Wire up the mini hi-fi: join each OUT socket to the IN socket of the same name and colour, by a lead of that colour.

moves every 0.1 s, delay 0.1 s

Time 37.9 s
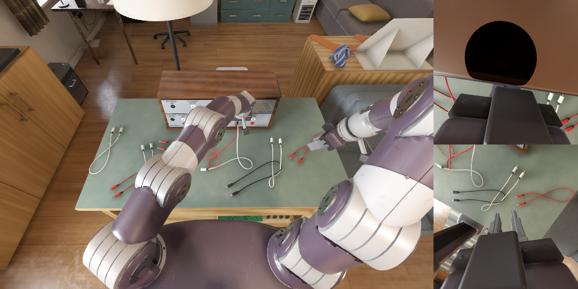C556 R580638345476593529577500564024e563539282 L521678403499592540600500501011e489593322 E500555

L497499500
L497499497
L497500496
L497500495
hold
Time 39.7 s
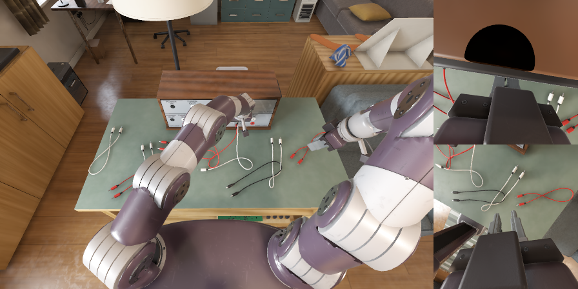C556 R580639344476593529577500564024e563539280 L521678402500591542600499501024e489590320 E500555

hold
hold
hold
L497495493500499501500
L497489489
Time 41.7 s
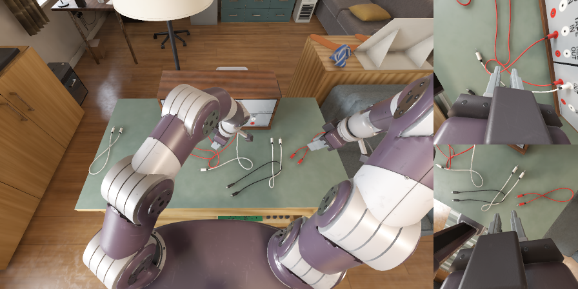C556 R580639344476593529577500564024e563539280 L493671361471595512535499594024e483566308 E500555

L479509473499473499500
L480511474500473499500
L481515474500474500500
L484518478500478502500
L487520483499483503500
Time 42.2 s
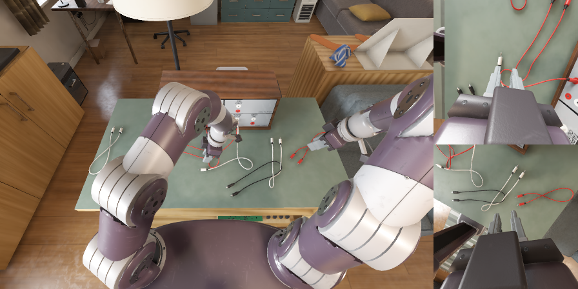C556 R580639344476593529577500564024e563539281 L484677349469595497488499599024e480566309 E500555

L492518489499490503500
L496515494500496503500
L498510497500499503500
L499506497
hold
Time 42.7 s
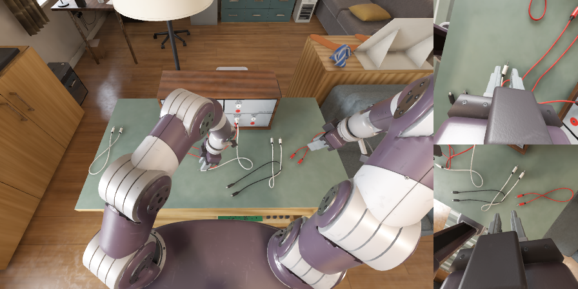C556 R580639344476593529577500564024e563539280 L482684346465593492478500598024e482572311 E500555

L499501499500500500500
hold
hold
L499505499500505502500
L500511499500510504500
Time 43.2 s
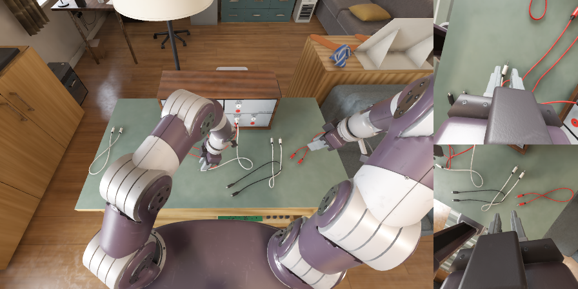C556 R580639344476593529577500564024e563539281 L482685346464593493481500598024e483573311 E500555

L500516500500511505500
L500519500500509504500
L500517499500505502500
L499512498
L499509498
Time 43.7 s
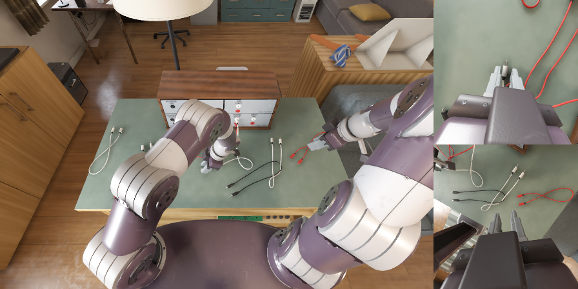C556 R580639344476593529577500564024e563539280 L482693347458591497494500600024e487579313 E500555

L499507498
hold
hold
hold
L499504498500500500476
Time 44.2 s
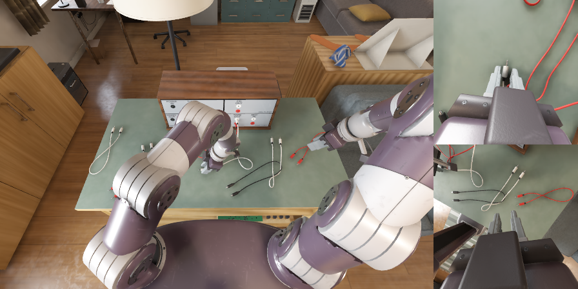C556 R580639344476593529577500564024e563539281 L482694347458591497494500600024e487581313 E500555

hold
hold
hold
L498499499501500499500
L498490499501501497500
L498479501500504496500
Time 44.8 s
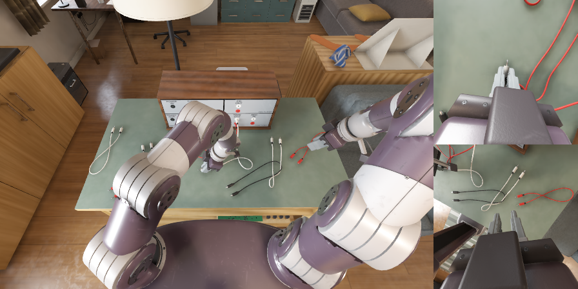C556 R580639344476593529577500564024e563539281 L482694347458591498494500600010e487581313 E500555

L498471504499509496500
L498469509497515497500
L498472515496522498500
L498479518496526500500
L499484520497527502500
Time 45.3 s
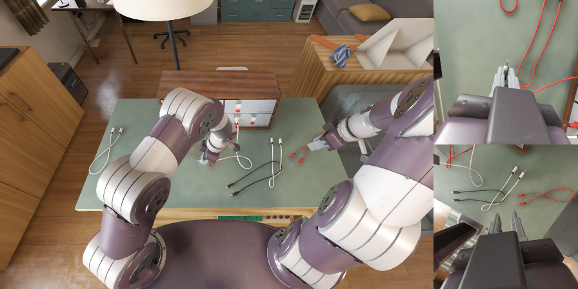C556 R580639344476593529577500564024e563539281 L482679353465593505522504597010e481567309 E500555

L499488519497528503500
L499490519498528503500
L499492518499528503500
L500493518499529504500
L500493519499529505500
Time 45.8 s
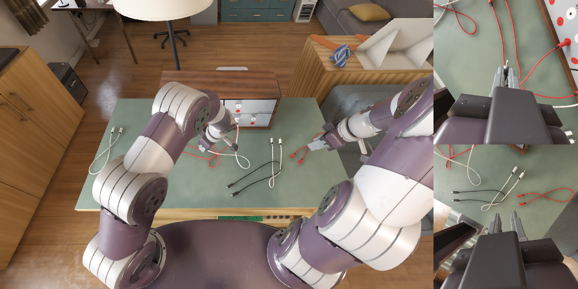C556 R580639344476593529577500564024e563539281 L482673364466592519568510572010e480565309 E500555

L501493519500528504500
L501494519500528504500
L500496520500528504500
L500501524501527504500
L500508529502526504500
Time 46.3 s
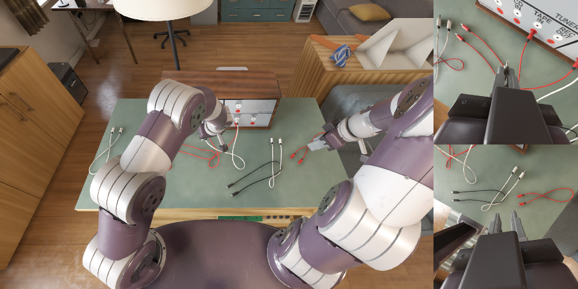C556 R580639344476593529577500564024e563539281 L483670376473590534595518527010e477565310 E500555

L500514531501521503500
L499517531501513502500
L498515526
L498510517501501499500
L499505509501501499500
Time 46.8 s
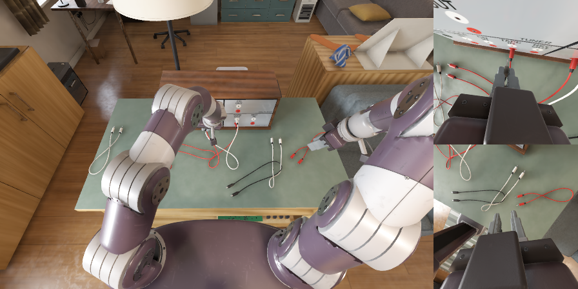C556 R580639344476593529577500564024e563539280 L483677392480589541598522501010e476575318 E500555

L499502503
L498501500
hold
hold
hold
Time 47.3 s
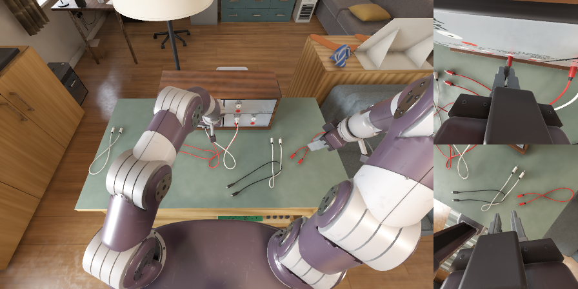C556 R580639344476593529577500564024e563539280 L483678395481589542598521501010e476576319 E500555

hold
L499501497
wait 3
L499500500
L499501503
L499501503
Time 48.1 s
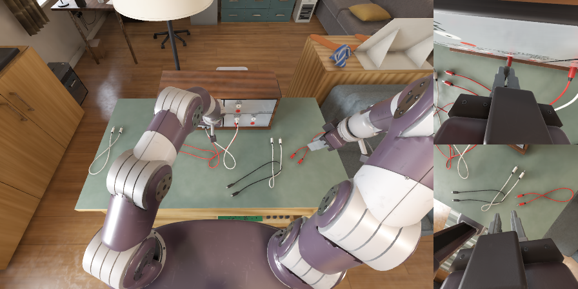C556 R580639344476593529577500564024e563539280 L484678396481589542598521501010e476577320 E500555

L499500502
L498500501
L498500500
L498500501
L498501501
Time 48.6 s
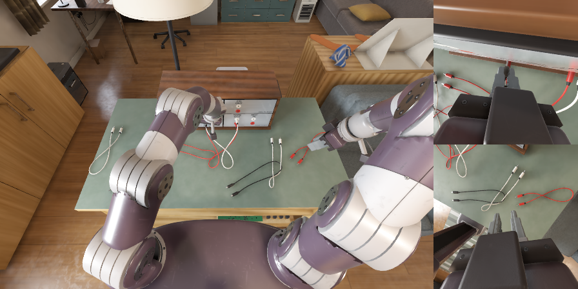C556 R580639344476593529577500564024e563539281 L484678399481589542598521501010e476579321 E500555

hold
hold
L498500502
L498500505
L498500507
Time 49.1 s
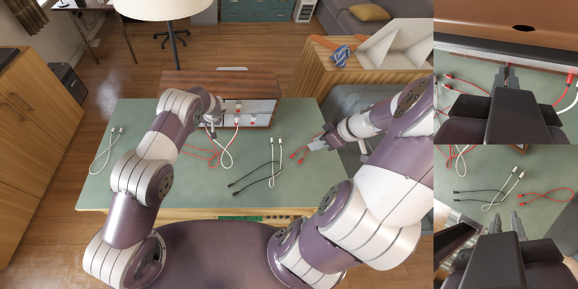C556 R580639344476593529577500564024e563539281 L484678400481589541598521501010e476580322 E500555

L499499508
L499499509
L498500509
L498500505
hold
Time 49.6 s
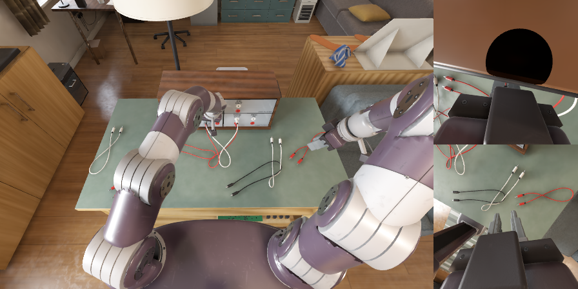C556 R580639345476593529577500564024e563539282 L484678403480589540598521501010e475581324 E500555

L498501502
L498501499
L498501497
L499501496
hold
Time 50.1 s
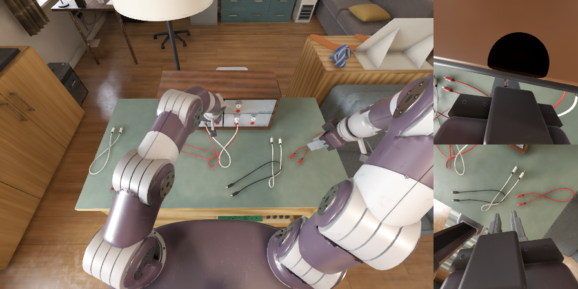C556 R580639344476593529577500564024e563539281 L484678402481589542598521501010e475580322 E500555

hold
hold
hold
L498501497500500500513
R499500497 L498500496
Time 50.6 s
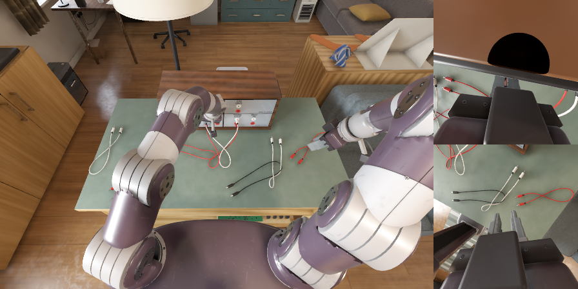C556 R580639344476593529577500564024e563539280 L484678402481589542598521501013e476580322 E500555

R495502498500497500500 L499493493
R488505499500492500500 L500486488500500500500
R480509500500487499500 L497480480498501500500
R474512501500482499500 L491476473494502499500
R467514502500478500500 L480475468489503499500
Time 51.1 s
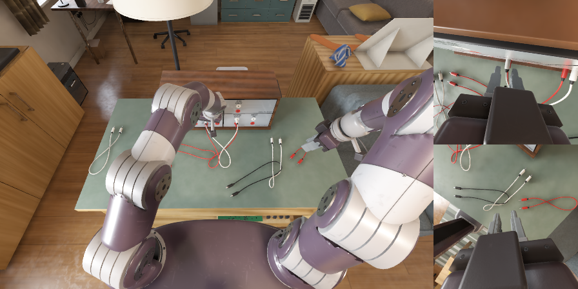C556 R573642345472593523563500577024e562540284 L483670395482590539598520498023e474570317 E500555

R462516502500474500500 L470477466485505499500
R461518502500473499500 L464481466483507498500
R461518502500473499500 L460483468483508498500
R461518502500472499500 L457484468485509499500
R461518502500472499500 L456484468487510499500
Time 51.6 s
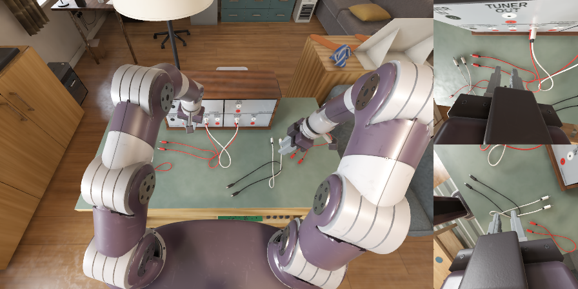C556 R553651347466594506518500598024e557545294 L465659378488598516597515480023e461556311 E500555

R461518501501472499500 L454484467491511498500
R462518501501473499500 L452484467495512498500
R463519501501473500500 L452484468499513497500
R463519502501472500500 L453484468502513495500
R463519503501472499500 L455485469504513494500
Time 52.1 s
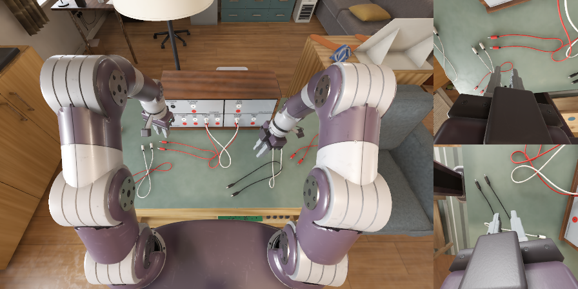C556 R532661349469595489467500594024e547553306 L440650362497599512590508458023e446544298 E500555

R465519503501474499500 L456485470506512493500
R470518502501478500500 L457485470508512491500
R477515500501482500500 L459485472509512490500
R485511500501487500500 L465487477508510491500
R490508500501492500500 L473490481507508492500
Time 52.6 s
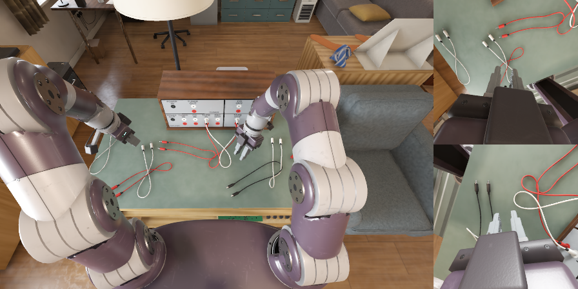C556 R518670351477595479434501575024e537561314 L419642348516595525580502441023e434539283 E500555

R495506500501496501500 L481493486505505495500
R498504499 L488496490503503497500
R501502498500500500500 L494498494501502498500
L497499496
hold
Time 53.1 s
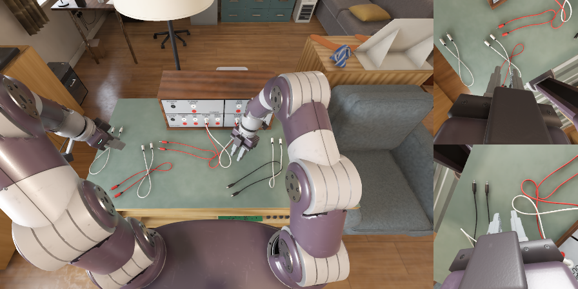C556 R517671351478595479431500572024e536563315 L412639344524593529577500436023e430539280 E500555

hold
R500500498 L500501498501500500500
hold
hold
hold
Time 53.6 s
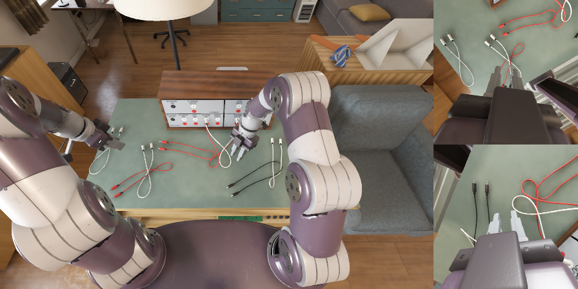C556 R517671351478595479431500572024e536562315 L412639344524593529577501436023e430539280 E500555

B501494500
B501483500
B502471501
B503461501
B503451501
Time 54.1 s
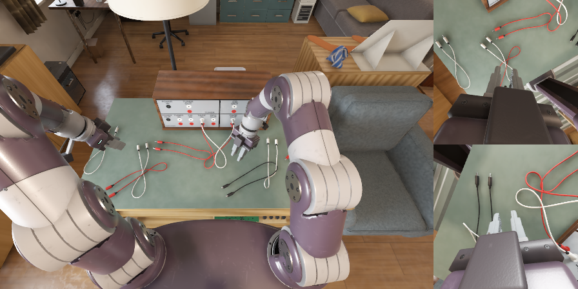C556 R518671351478595479431500572024e538563315 L413639344524593529577501436023e432539280 E500555

B504444501
B505439502
B505436502
B504434502
B504435501
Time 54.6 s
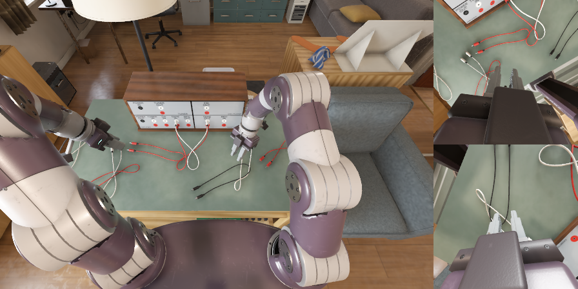C556 R517671351478595479431500572024e536563314 L412639344524593529577501436023e430539280 E500555

B504440501
B504446501
B503453501
B503463501
B502475501
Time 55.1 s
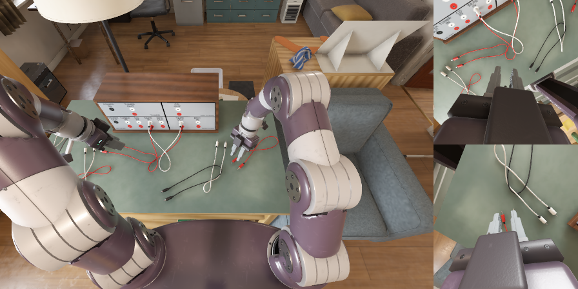C556 R516671351478595479431500572024e533562314 L411639344523593529577501436023e427539280 E500555

B501487500
hold
hold
hold
L501500498
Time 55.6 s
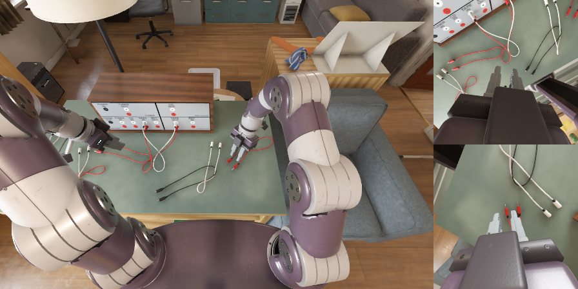C556 R517671351478595479431500572024e537563315 L412639344524593529577501436023e431539280 E500555

hold
hold
hold
hold
R502508498498500502500 L501501498
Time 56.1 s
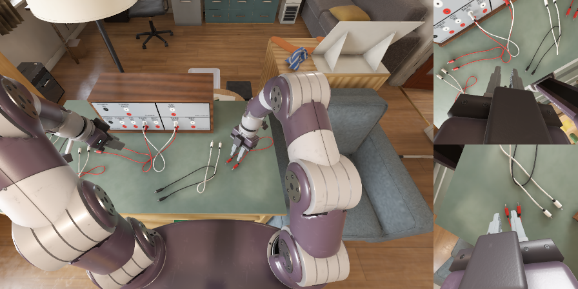C556 R517671351478595479431500572024e536563315 L412639344524593529577501436023e430539280 E500555

R503518499496500504500
R504531500495499506500
R504539500495499506500
R503535499497500504500
R501526498
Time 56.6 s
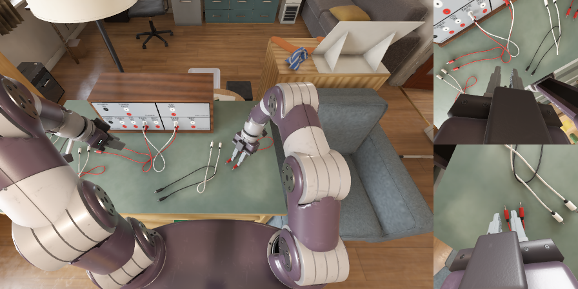C556 R518687352471591470430501572024e539577324 L412639344524593529577501436023e430539280 E500555

R501516498501500501500
R501510498
R501507498
R500506498
R500504498
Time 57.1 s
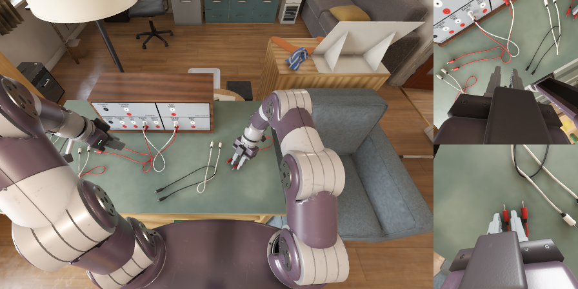C556 R518692352470591471430500572023e539582326 L412639344524593529577501436023e430539280 E500555

R500502498
hold
hold
R500502498500500500477
hold
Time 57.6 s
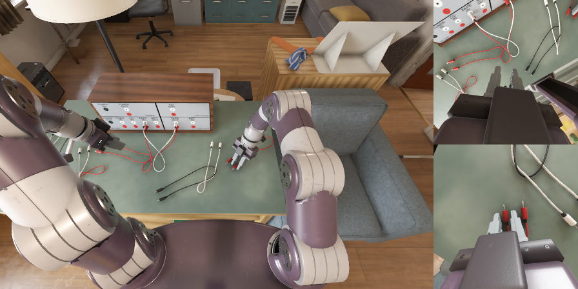C556 R518692352470591471430500572021e539582326 L412639344524593529577501436023e430539280 E500555

hold
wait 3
R500494497501501499500
R498486497503502497500
R494479500505506495500
R490477502506512493500
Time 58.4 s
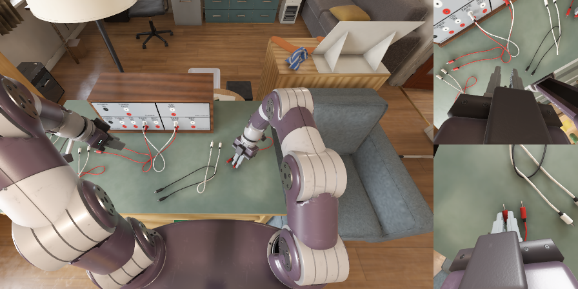C556 R518689352472593475432500573011e537575322 L412639344524593529577501436023e430539280 E500555

R484479504506518491500
R480482506506522489500
R479487507505524490500
R479491508504525491500
R479494508503526491500
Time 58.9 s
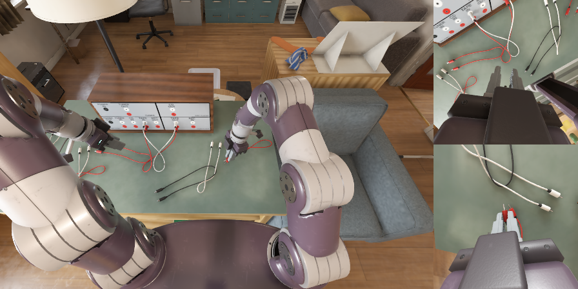C556 R508679356483598493464500593011e527565315 L412639344524593529577501436023e430539280 E500555

R480496508502526492500
R480497509501527493500
R480498509501527494500
R480499508500528495500
R480498509500528497500
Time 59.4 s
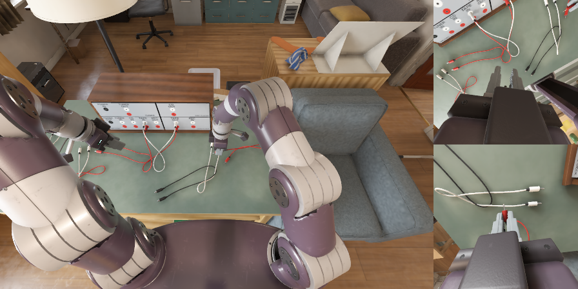C556 R497677362496600501513500599011e517568314 L412639344524593529577501436023e430539280 E500555

R480498509500528499500
R481498508501528501500
R481498508502528503500
R481498508503528504500
R482498508504527505500
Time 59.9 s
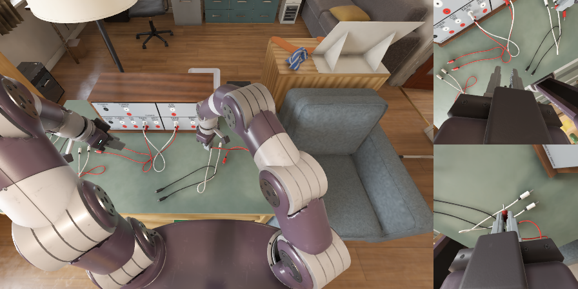C556 R486675367497600503557500582011e513571315 L412639344524593529577501436023e430539280 E500555

R483498508506527505500
R484499509508527505500
R484499509510526506500
R484501510511525506500
R485503512512525504500
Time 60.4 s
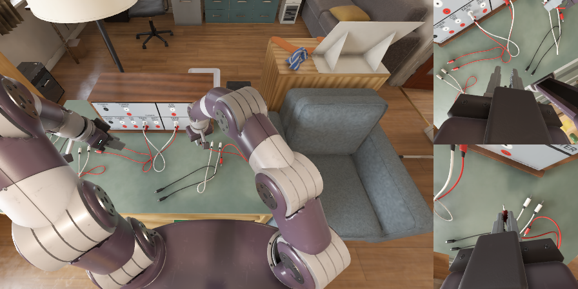C556 R475675373492598519592500540011e508572312 L412639344524593529577501436023e430539280 E500555

R485507516513524503500
R487512519513522502500
R492515523510516501500
R496516524507510500500
R500512520504505500500
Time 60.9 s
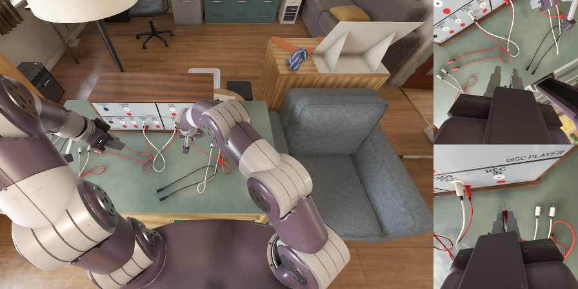C556 R468680385499592539600500503011e501585314 L412639344524593529577501436023e431539280 E500555

R502507514
R503503507
R503501502
hold
hold
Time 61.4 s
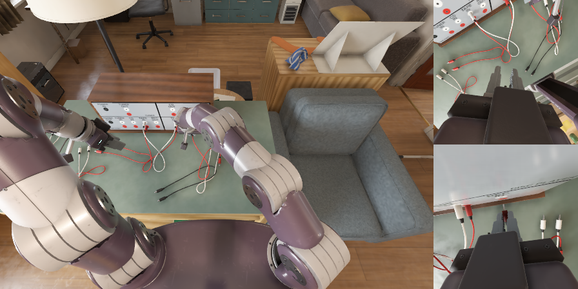C556 R468683391500591541600500501011e501589316 L412639344524593529577501436023e430539280 E500555

hold
hold
hold
hold
hold
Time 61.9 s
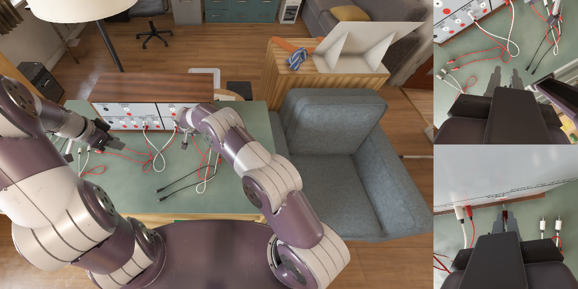C556 R468683391500591541600500501011e501589316 L412639344524593529577501436023e430539280 E500555

hold
hold
hold
hold
R502501499
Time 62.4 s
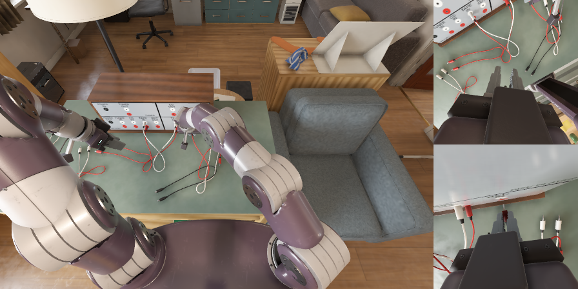C556 R468683391500591541600500501011e501589316 L412639344524593529577501436023e430539280 E500555

R502501501501501500500
R503501502
R503500502
R502499501
R502500500
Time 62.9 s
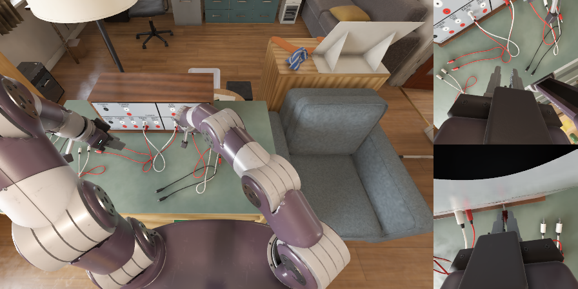C556 R468683393500591542600500500011e501591317 L412639344524593529577501436023e431539280 E500555

R502500500
R503499500
hold
R502500499
hold
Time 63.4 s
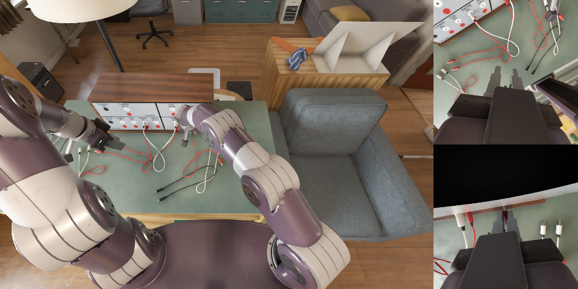C556 R468683395500591542600500500011e501592318 L412639344524593529577501436023e430539280 E500555

hold
R502500501
R502500504
R502500506
R502499506
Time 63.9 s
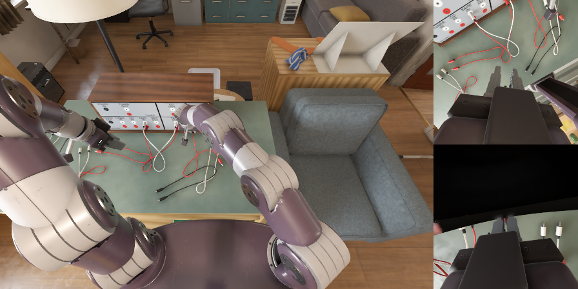C556 R468683397500591541600500500011e501594319 L412639344524593530577501436023e430539281 E500555

R502499507
R502499507
R502499504
R502499503
R502499500
